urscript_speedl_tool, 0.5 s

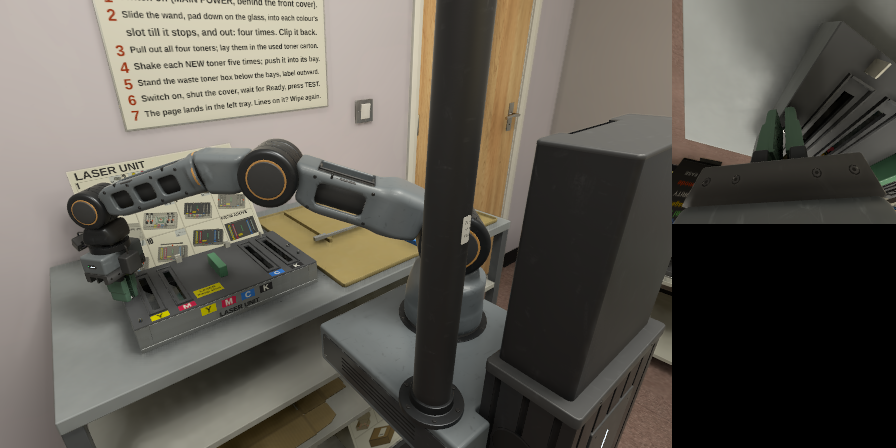R -442 423 649, 0 100 0, 28 0 96, 8. Base. Camera 495, -1 40 91, 100 4 0

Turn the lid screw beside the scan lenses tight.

speedl(in_tool([-0.004, 0.015, 0.000, 0.00, 0.00, 1.13]), a=5)
rq_move(255)
set_base([0.000, 0.000, 0.000])
